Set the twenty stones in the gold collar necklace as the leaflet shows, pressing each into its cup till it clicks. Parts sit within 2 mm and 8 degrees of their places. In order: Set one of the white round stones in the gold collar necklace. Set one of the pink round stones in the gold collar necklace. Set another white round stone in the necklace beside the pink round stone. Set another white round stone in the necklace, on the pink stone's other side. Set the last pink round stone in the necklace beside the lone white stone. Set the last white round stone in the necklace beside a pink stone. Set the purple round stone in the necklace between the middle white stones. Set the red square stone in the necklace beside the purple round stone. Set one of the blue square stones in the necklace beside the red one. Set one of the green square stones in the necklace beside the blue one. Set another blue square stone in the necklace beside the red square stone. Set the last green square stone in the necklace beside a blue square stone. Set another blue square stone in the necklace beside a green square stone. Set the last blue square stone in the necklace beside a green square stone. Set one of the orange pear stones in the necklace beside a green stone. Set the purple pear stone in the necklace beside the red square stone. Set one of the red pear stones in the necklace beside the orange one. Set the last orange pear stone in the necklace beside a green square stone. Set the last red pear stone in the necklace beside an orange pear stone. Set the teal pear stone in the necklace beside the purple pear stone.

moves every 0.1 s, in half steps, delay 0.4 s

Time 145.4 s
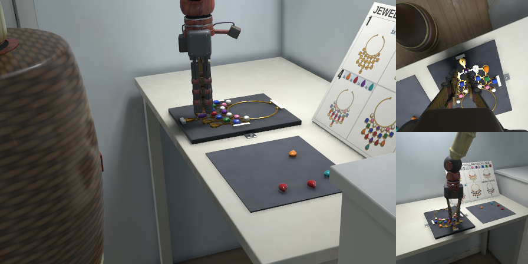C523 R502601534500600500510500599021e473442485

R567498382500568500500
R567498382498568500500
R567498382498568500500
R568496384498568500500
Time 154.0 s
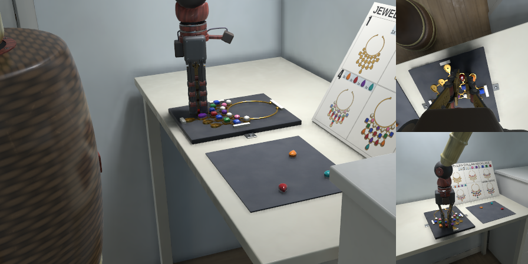C523 R497608548500600500496500600013e469453493

hold
R499492496
R499480496
R501468494500502500505
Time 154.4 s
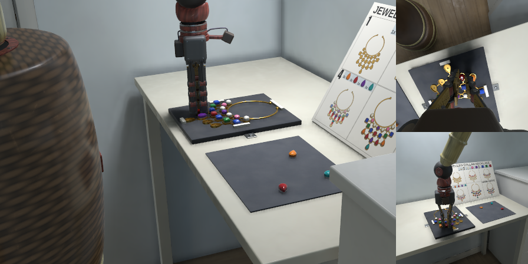C523 R497608548500600500496500600017e469453493

R510464484500514500500
R522468468500530500500
R539476446500550500500
R554482428500570500500
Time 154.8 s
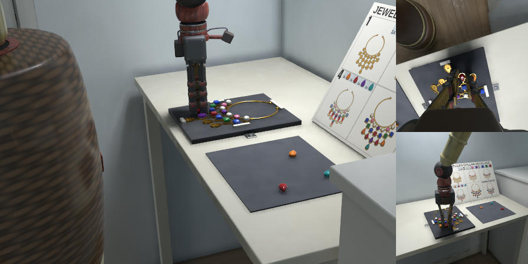C523 R497606548500600500496500600017e468450492

R565490408500586500500
R571492399500594500500
R573494398500598500500
R573496400500600500500
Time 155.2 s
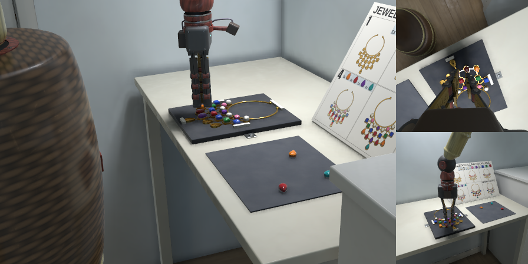C523 R503601540500600500522500597021e473444486

R573500398500600500500
R575498398498600500500
R575502398498598500500
R573506400498596500500
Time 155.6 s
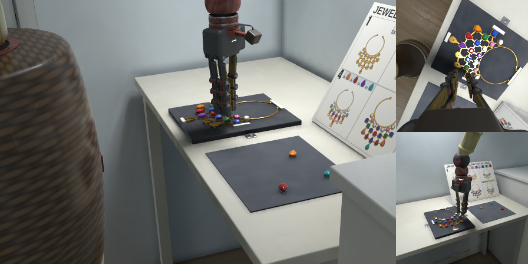C523 R517600521500600501578500562022e483440475

R565512408500588500500
R553512422500574500500
R537512445498552500500
R524508467498534500500
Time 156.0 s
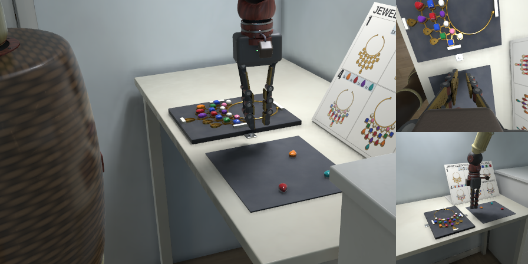C523 R533601500500600500600500496022e494440463

R510504484
hold
R499498498500500498500
hold
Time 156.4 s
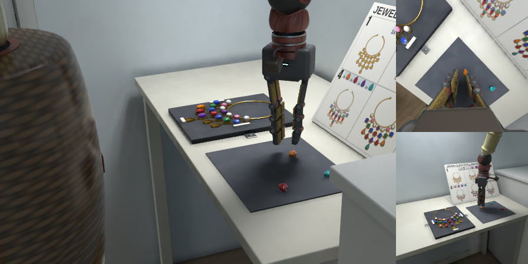C523 R543604486499600500587501451022e501442456

R499496498
R499498498
R498506500
R498516501
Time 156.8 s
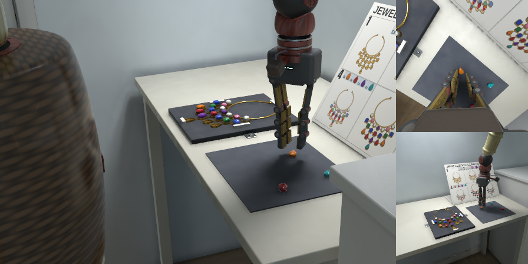C523 R544605485500600500585500447022e501443456

R498520501
R500520500
R500514498
R499508496
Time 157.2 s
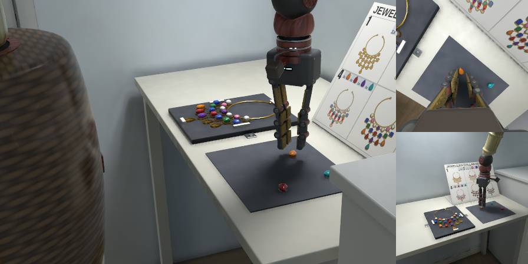C523 R543607486500600500585500447022e501444457

hold
hold
R499496498500500500478
hold
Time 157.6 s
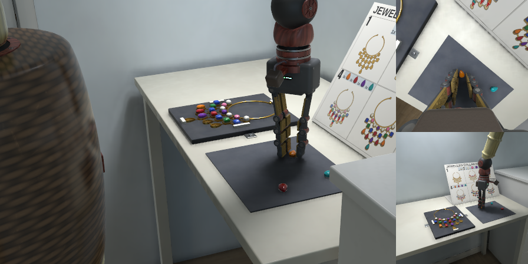C523 R543610486500600500585500447022e502447457

hold
R500496498
hold
hold
hold
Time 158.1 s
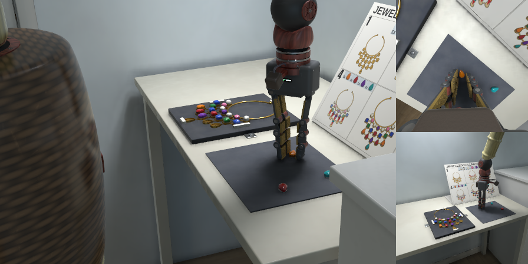C523 R543610486500600500585500447022e502448457

hold
hold
hold
hold
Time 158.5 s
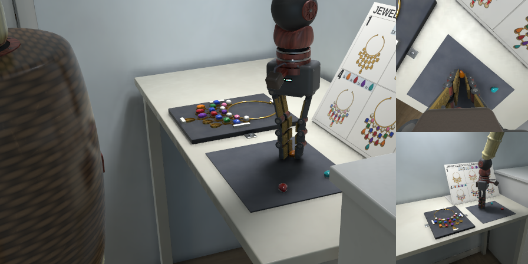C523 R544610486500600500585500447014e502448457

hold
R499480498
R496462501500502500500
R487448513500510500500
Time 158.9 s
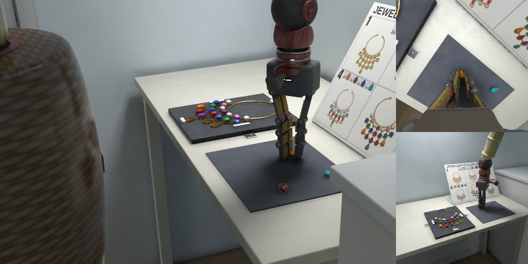C523 R544610486500600500585500447014e502448457

R471446526500520500500
R450454548500534500500
R433466568500546502500
R417480583500556502500
R411488592501562502500
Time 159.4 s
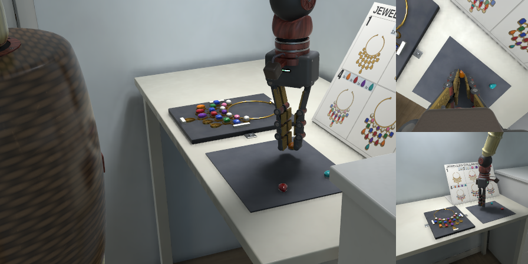C523 R542603488500600500582500443014e498440458

R406494595502566500500
R408496594502566500500
R419496584501558502500
R430496570503548503500
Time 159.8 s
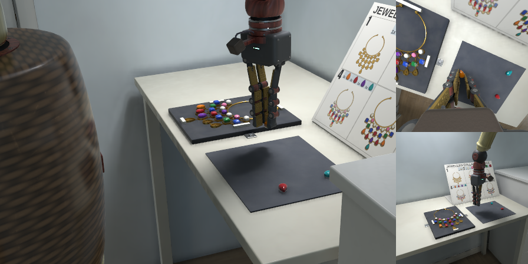C523 R528598502500600499558499419014e487436468

R450498548503536503500
R468498530502524500500
R487496513
R497496503502504500500
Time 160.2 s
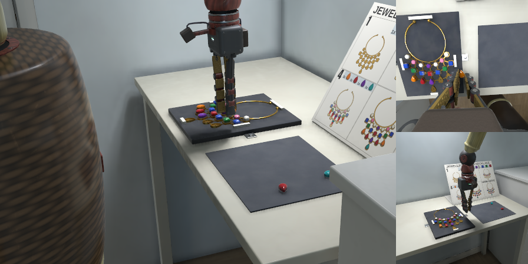C523 R510597521500600499519499402014e476437478

hold
hold
R499496498
hold
